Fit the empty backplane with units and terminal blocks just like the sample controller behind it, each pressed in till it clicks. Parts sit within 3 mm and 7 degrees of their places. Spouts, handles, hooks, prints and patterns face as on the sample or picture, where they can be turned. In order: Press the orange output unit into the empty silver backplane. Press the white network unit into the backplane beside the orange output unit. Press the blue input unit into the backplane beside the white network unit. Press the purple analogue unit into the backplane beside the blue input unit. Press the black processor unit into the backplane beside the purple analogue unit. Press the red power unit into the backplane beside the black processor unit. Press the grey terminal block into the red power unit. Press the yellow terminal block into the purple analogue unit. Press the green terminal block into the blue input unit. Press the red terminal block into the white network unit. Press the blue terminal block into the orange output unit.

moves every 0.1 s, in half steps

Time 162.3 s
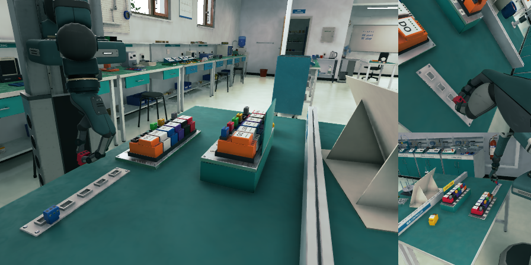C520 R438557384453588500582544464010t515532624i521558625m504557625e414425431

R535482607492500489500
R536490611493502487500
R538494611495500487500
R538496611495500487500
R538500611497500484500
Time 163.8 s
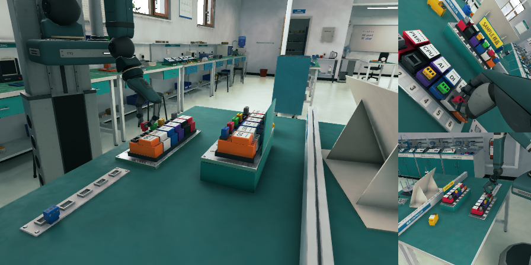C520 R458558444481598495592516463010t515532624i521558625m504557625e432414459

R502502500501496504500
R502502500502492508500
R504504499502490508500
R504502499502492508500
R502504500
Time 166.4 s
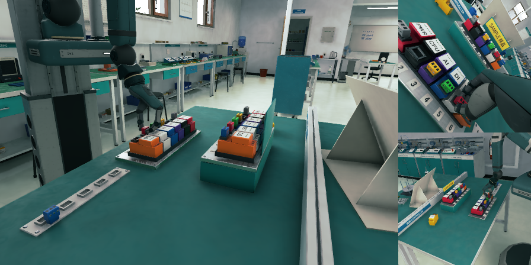C520 R459564443481598490594515469013t515529624i520557624m504555623e436419457

R498490500t500495500i500504500m500504500
R498482500t500497500i500503500
R498470500500500500500t500499500i500503500m500505500
R497464494t500502500i501503500m500505501
R488466460497502507500i501504501m500505502
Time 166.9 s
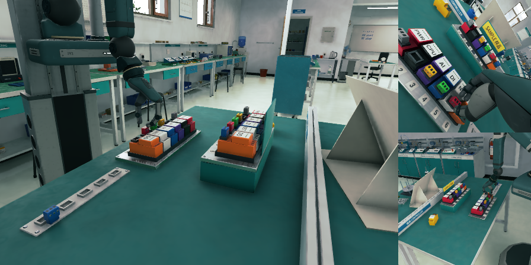C520 R459557442481598490594515469021t515526624i520562624m504562624e432414459

R476474421496504513500i501504501m500504502
R466482390497506517500
R462490377498506519500
R458496370500504518500
R458498368501504516500
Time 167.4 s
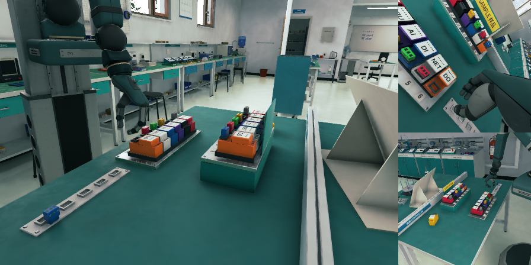C520 R450554414466593490589529465023t515527624i521565625m504565625e422412450

R456500368503504516500
R456500370503504514500
R456504370505502513500
R456506370507502513500
R456512370506502511500
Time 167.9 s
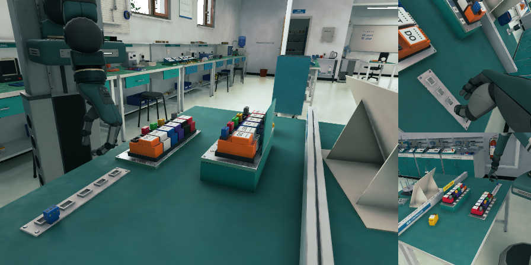C520 R439554382454589496584541464023t515527624i521565625m504565625e414420435

R456520372508502509500
R460534377508502509500
R464546389507502507500
R474552421
R485550456500500502500
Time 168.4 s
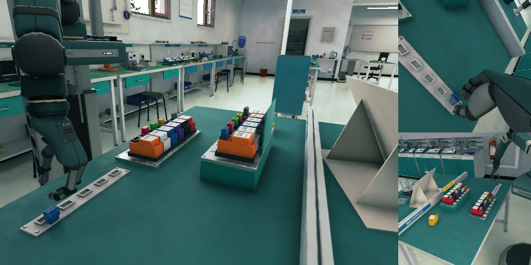C520 R430564356449586502580548465023t515527624i521565625m504565625e410440420

R495532485
R499514496
hold
R500500500500500500500
hold
hold
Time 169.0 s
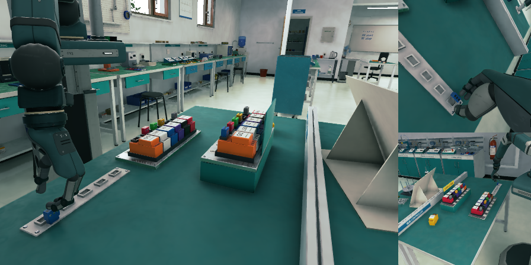C520 R430567354449586502580549465023t515527624i521565625m504565625e409445418

R500512502
R502526502
R502536502
R502538500
R502528500
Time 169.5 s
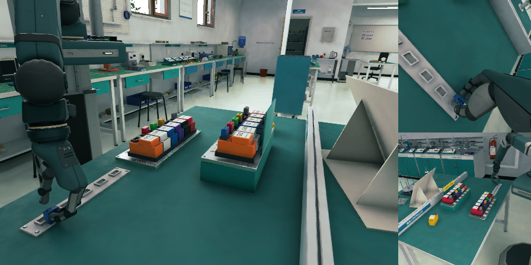C520 R430575355449586502580549465023t515527624i521565625m504565625e410450417

R504516499t500504501i500496500m500495500
R506506499
R506502497t500504500i500495500m500495500
R506500497t500503500i500495500m500495500
Rt501501500i501500500m500494500
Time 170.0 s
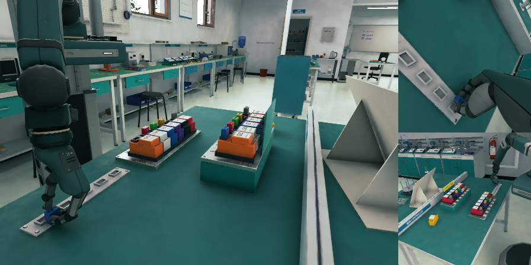C520 R431576354449586502580549465015t515530625i521560626m504559626e411452416

Rt501502500i500499500m501499500
Rt501509497i500496498m501499498
Rt501516495i499491497m501498498
Rt501519494i499489496m500495497
Rt501516495i499489496m500493497
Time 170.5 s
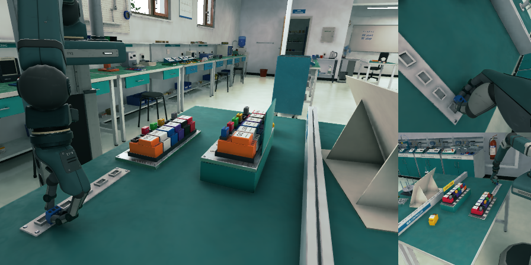C520 R431576354449586502580548465011t515534624i521560625m504560625e411452416

Rt501514495
R500496500t502514495i500488496
R500474500t502515495
R501450506
R507428527498502498500
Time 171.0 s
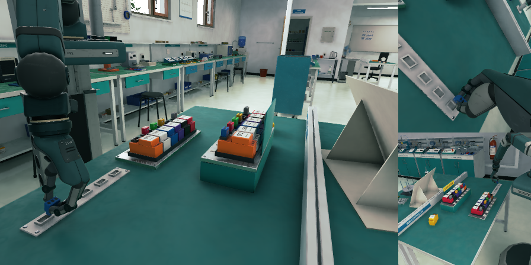C520 R431569355449586502580548465011t515534623i522560625m504559625e411448417

R515422554495502497500
R522434579493500495500
R525454597493500493500
R529470608492500491500
R530480610492500491500
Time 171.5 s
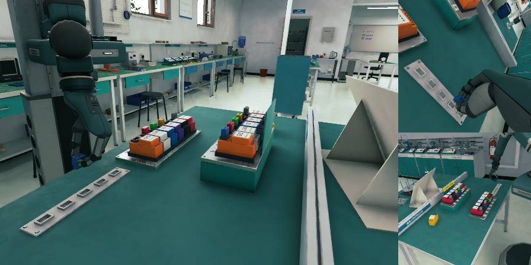C520 R438556377455589496583540462011t515534623i522560625m504559625e413426430

R530490612494500489500
R532496612494500489500
R532498612495500487500
R533498614495498487500
R533500614497498486500
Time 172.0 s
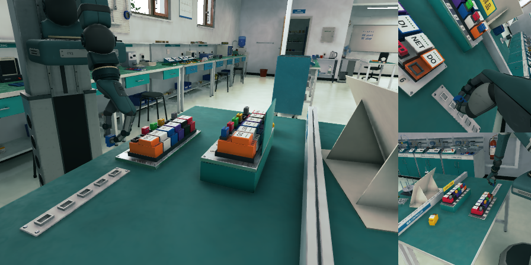C520 R446555406465593490587529461011t515534623i522560625m504559625e418415443

R532502612497498486500
R532506610499498484500
R529508606501498484500
R525514585502498487500
R517518558502498491500
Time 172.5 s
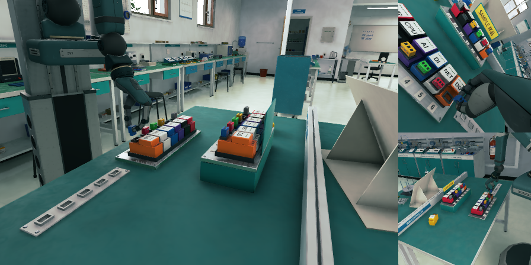C520 R453557430477597489591517462011t515534623i522560625m504559625e426413452

R510514531501500496500
R505506513502500498500
hold
hold
R502508500505500505500
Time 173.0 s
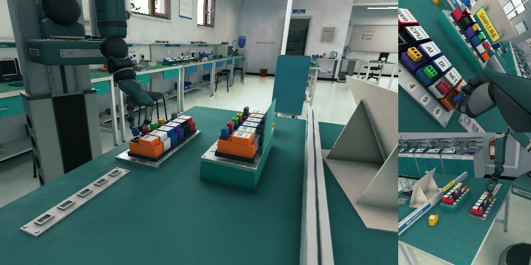C520 R454559432478597489591516462011t515534623i522560625m504559625e428415453

R504514497508498509500
R504514497505498507500
R502514498
R500514500495500495500m500492496
R498516500492500489500
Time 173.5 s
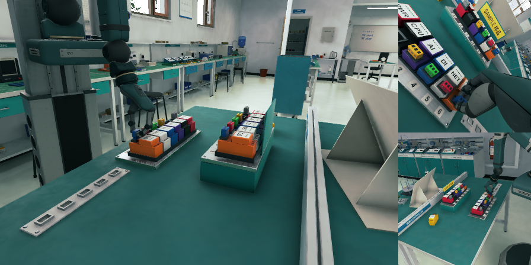C520 R454562432476597490591518463010t515534623i522559625m504558625e430417452

R498522500492500491500
R500530500
R500528498t502517495m501496499
hold
hold
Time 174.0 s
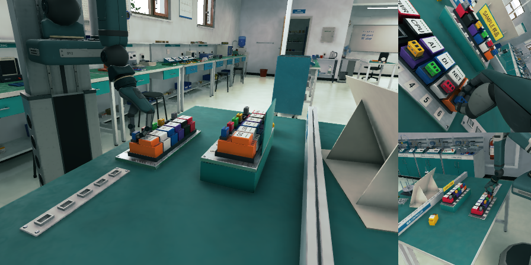C520 R454564432480597487592514463009t514532624i521556624m505556623e432420450

hold
R498508502t501509498i499496499m500499500
R498502502t499500500i499500500m499500500
R498500500t500498500i500502500m500502500
R498496500t500496500i501504500m500504500
R498490500t500496500
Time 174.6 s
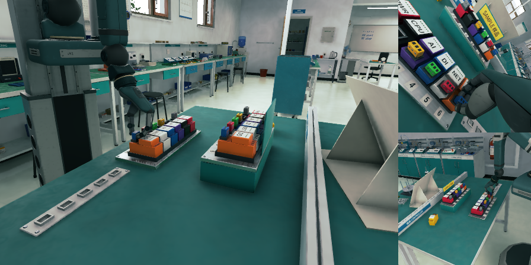C520 R454563432479597488592515463014t514530624i521559624m504559624e431419451

R500482500t500498500
R500470500i500503500m500503500
R500458500t501496500i500507500m500508500
R498436500500500502500t501489500i499514501m500515501
R496418501505500507500i499513501
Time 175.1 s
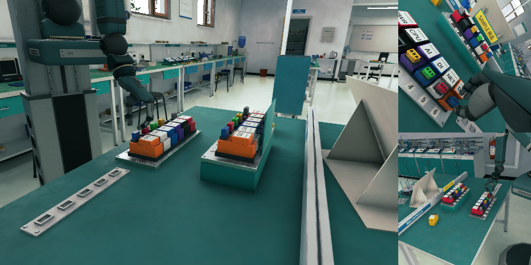C520 R454554432479597488592516463029t515524624i522568625m504569624e426411455

R485418505516500521500
R475434509527500535500
R473464507530500537500m500501500
R478492504524500530500
R486506503516500517500
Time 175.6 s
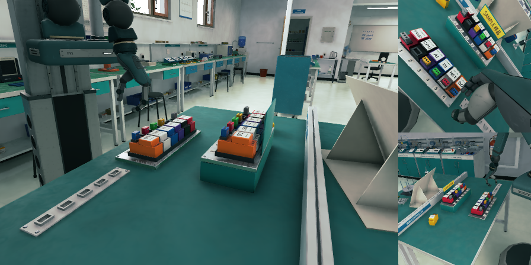C520 R448540435457590506585543469045t515517624i521576625m504576625e416401462

hold
hold
hold
R500500500
hold
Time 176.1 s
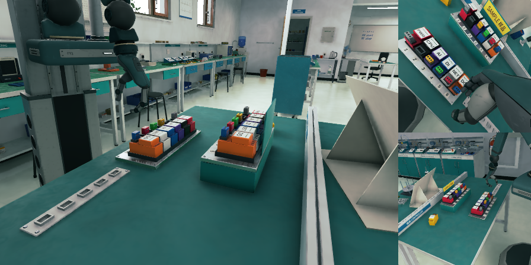C520 R447541435454588508583546470045t515517624i521576625m504576625e416402462

R500500500500500500500
hold
hold
hold
hold
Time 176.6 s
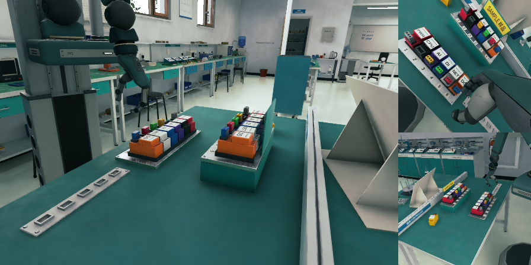C520 R447541435454588508583546470045t515517624i521576625m504576625e416402462

done
